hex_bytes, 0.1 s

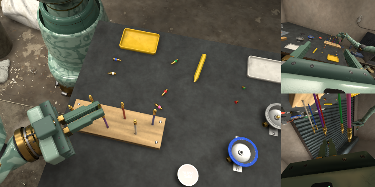R -88 474 170, 88 -1 48, -48 0 88, 7. L 149 387 624, -19 10 -98, -98 -6 19, 110. Camera 627, 0 92 40, 100 0 0

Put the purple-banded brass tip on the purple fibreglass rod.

8237FE7FD800800800F4B800800800800800800000
